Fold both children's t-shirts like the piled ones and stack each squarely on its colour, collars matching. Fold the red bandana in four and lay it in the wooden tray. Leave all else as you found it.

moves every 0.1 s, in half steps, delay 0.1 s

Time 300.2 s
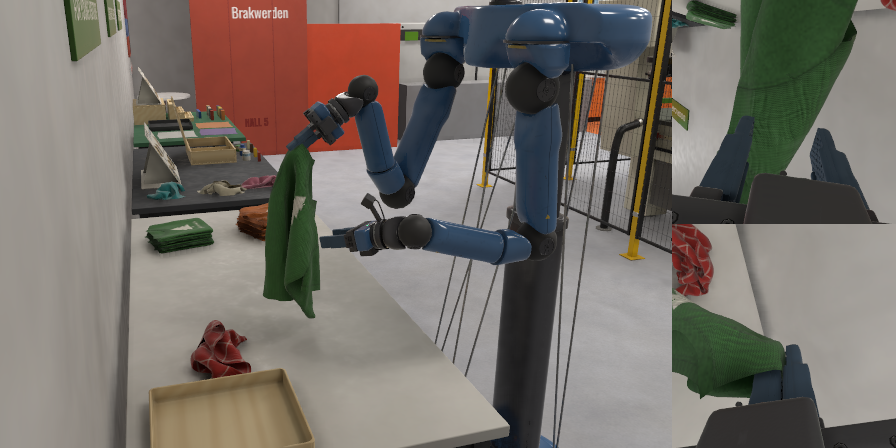C518 R469581629423560477443420482006e539617669 L492631610416524549450500414050e617630604

hold
hold
hold
hold
hold
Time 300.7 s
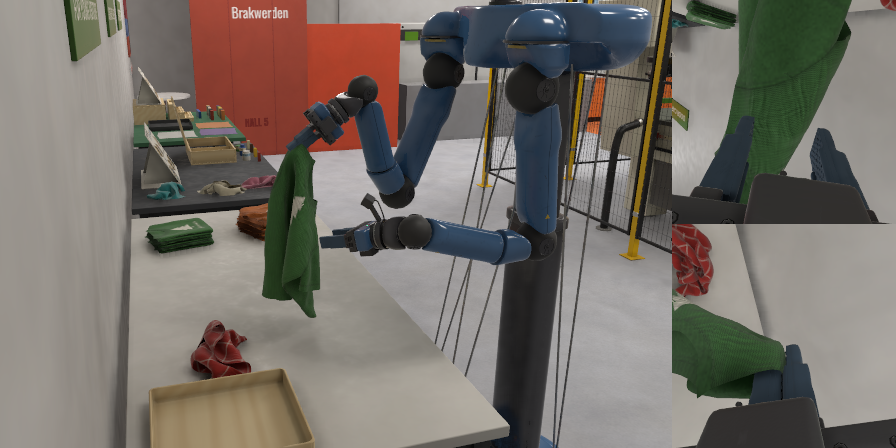C518 R469581629423560477443420482006e539617669 L492631610416524549450500414050e617630604

hold
hold
hold
hold
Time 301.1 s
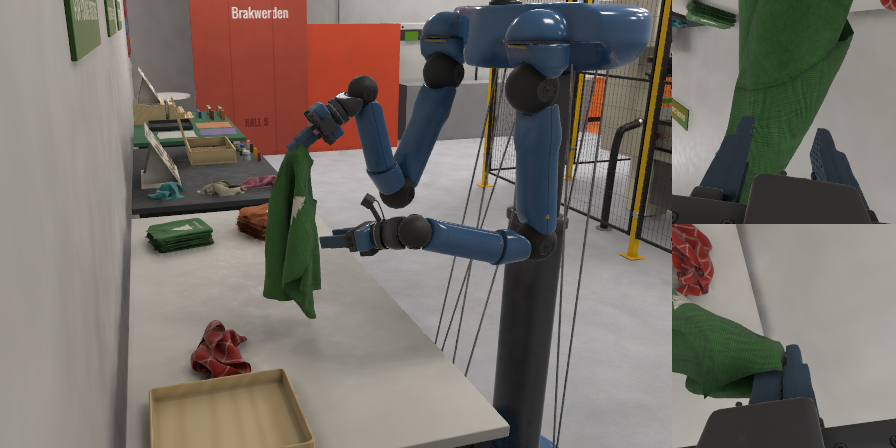C518 R469581629424560477443420482006e539617669 L492631610416524549450500414050e617630604

hold
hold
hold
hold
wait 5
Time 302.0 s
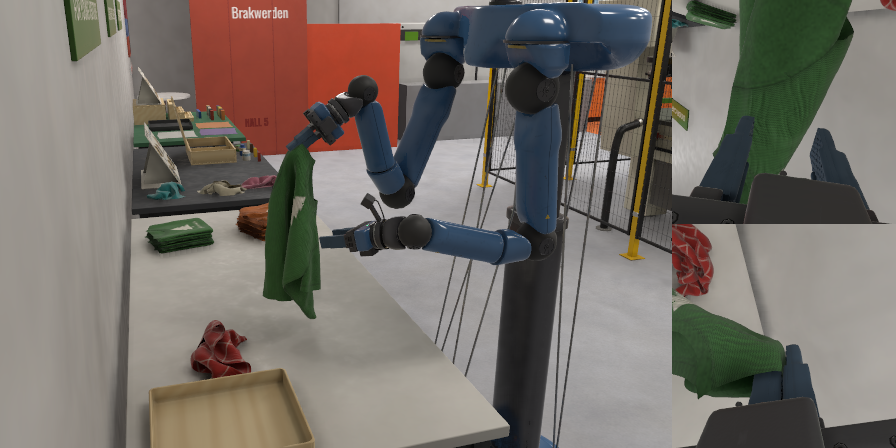C518 R469581629423560477443420482006e539617669 L492631610416524549450500414050e617630604

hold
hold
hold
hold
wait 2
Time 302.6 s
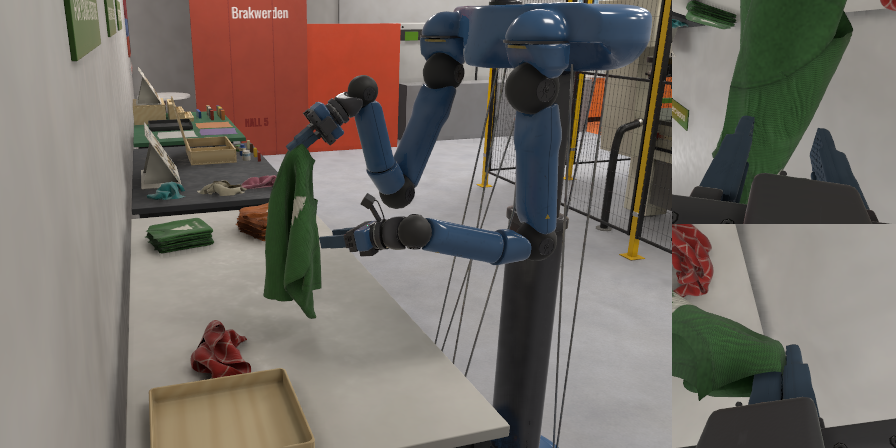C518 R469581629423560477443420482006e539617669 L492631610416524549450500414050e617630604

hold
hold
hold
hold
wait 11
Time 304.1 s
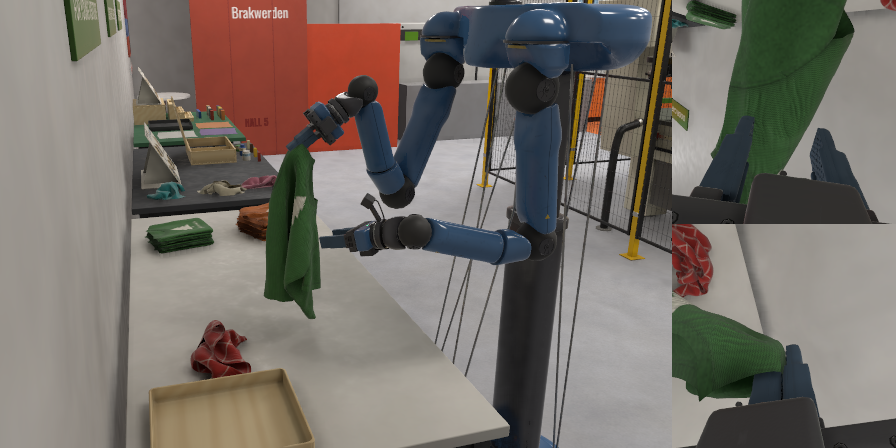C518 R469581629423560477443420482006e539617669 L492631610416524549450500414050e617630604

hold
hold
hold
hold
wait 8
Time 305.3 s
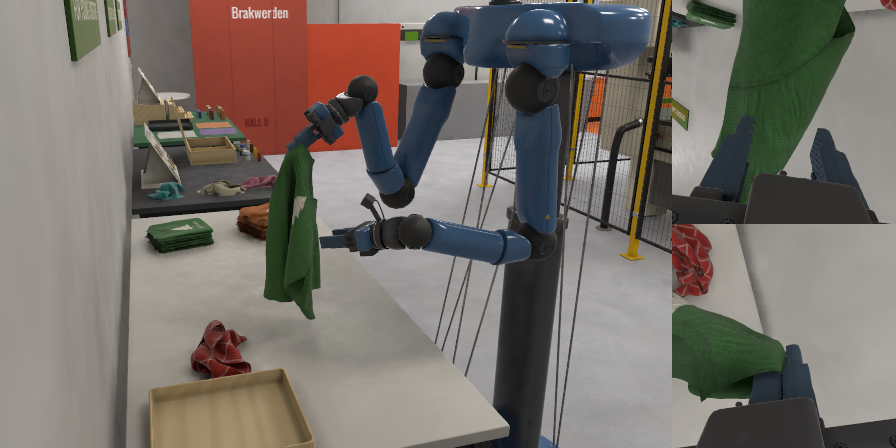C518 R469581629423560477443420482006e539617669 L492631610416524549450500414050e617630604

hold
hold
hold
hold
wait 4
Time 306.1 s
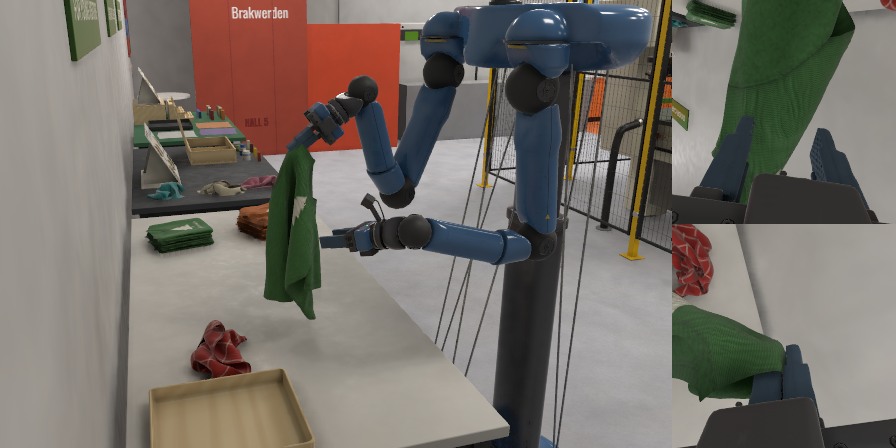C518 R469581629423560477443420482006e540617669 L492631610416524549450500414050e617630604

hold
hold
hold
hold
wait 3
